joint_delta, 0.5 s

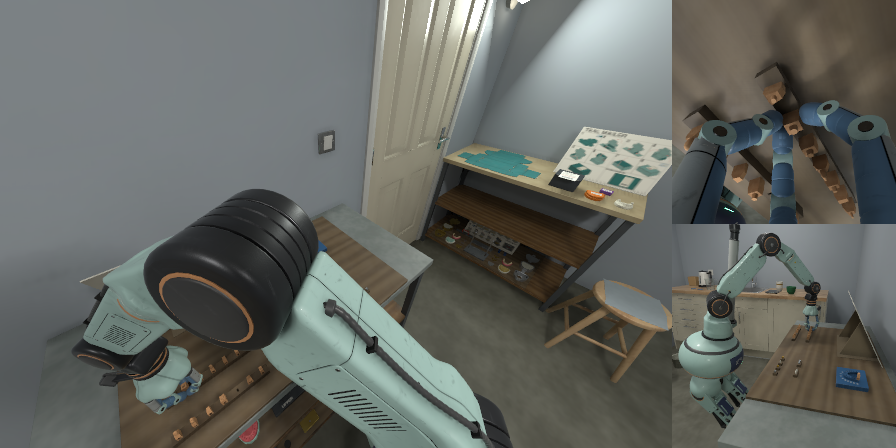R joints -37 29 98 -8 46 102, 391 307 40, 0 -1 -100, 50 -86 0, 12, tips 0 -10 147, 20 12 147, -8 3 147. Torso joints 239. Base. Camera 41 154 650, 60 -51 -61, -64 -77 0

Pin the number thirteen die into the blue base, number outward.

R499488496502516498488t500501500i497498499m502500499 B500500500
